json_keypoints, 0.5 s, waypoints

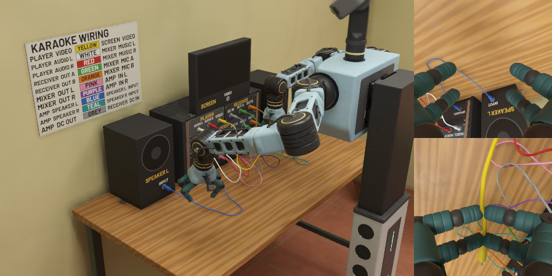R 375 -36 188, 1 -1 -100, 96 27 0, 0, tips 19 -7 108, 19 8 108, -19 7 107, -19 -6 107. L 290 485 193, 26 -15 -95, 50 86 0, 58, tips 19 37 119, 19 -37 119, -19 -37 119, -19 37 119. Base. Camera -654 1480 1015, 61 -67 -41, -74 -67 -1
{"right": {"points": [374.6, -34.3, 307.8, 365.8, -38.3, 187.8, 385.1, -32.9, 187.8], "thumb": [18.5, -6.6, 108.1], "index": [18.6, 7.7, 107.9], "middle": [-18.6, 6.5, 107.0], "ring": [-18.6, -6.4, 107.3]}, "left": {"points": [259.0, 503.1, 307.5, 310.0, 518.4, 193.1, 270.9, 451.3, 193.0], "thumb": [18.6, 36.9, 118.7], "index": [18.6, -37.0, 119.1], "middle": [-18.6, -36.8, 118.9], "ring": [-18.6, 36.8, 118.7]}, "base": [0.0, 0.0, 0.000]}

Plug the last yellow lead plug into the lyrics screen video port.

{"right": {"points": [459.9, -19.0, 429.7, 461.2, -29.6, 309.8, 467.7, -10.7, 309.8], "thumb": [18.5, 5.0, 98.1], "index": [18.6, -9.3, 92.9], "middle": [-18.6, -8.4, 93.0], "ring": [-18.6, 8.6, 93.8]}, "left": {"points": [258.9, 503.0, 307.5, 309.9, 518.4, 193.2, 270.7, 451.2, 193.1], "thumb": [18.6, 37.1, 118.7], "index": [18.6, -37.2, 118.9], "middle": [-18.6, -37.2, 118.6], "ring": [-18.6, 37.5, 118.6]}, "base": [0.2, 0.0, 0.000]}
